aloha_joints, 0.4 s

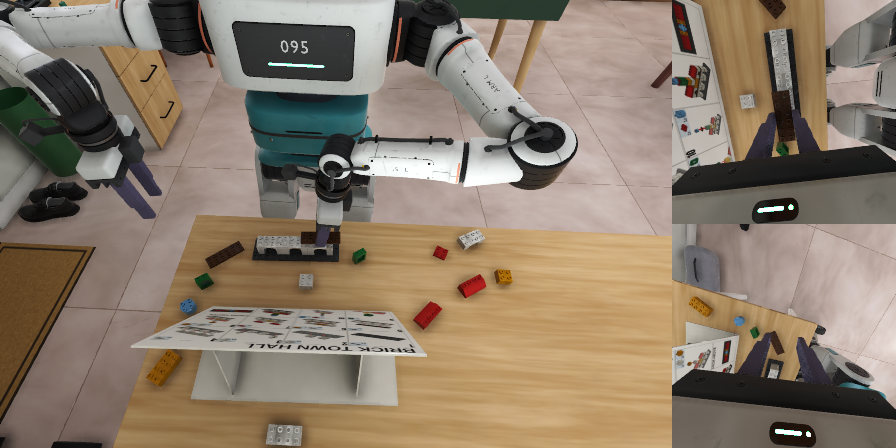R joints 100 77 -93 133 -84 93 -43, 319 -298 217, 0 0 -100, -99 -17 0, 48. L joints 84 30 -106 129 72 -71 16, 293 49 91, 1 -15 -99, -100 -8 0, 31. Torso joints 358. Base. Camera 697 110 741, -56 -4 -83, -8 100 1
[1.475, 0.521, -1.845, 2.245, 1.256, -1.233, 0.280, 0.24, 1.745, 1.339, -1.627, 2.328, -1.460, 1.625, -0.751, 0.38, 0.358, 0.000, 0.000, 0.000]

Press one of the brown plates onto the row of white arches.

[1.421, 0.450, -1.867, 2.197, 1.202, -1.216, 0.302, 0.00, 1.745, 1.340, -1.627, 2.328, -1.459, 1.624, -0.752, 0.38, 0.358, 0.000, 0.000, 0.000]
